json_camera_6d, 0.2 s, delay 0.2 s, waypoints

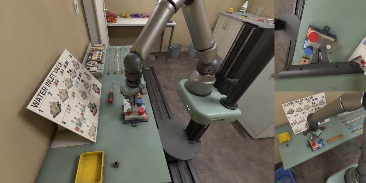R -21 55 637, -3 74 67, -83 35 -43, 8. Base. Camera 1379, 3 -74 -67
{"arm": {"position": [-0.021, 0.055, 0.637], "rotation": [0.553, 0.569, -0.608, -0.833, 0.354, -0.425], "gripper": 0.008}, "base": [0.000, 0.000, 0.000]}

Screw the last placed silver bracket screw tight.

{"arm": {"position": [-0.021, 0.055, 0.637], "rotation": [-0.313, 0.627, -0.713, -0.949, -0.229, 0.216], "gripper": 0.000}, "base": [0.000, 0.000, 0.000]}
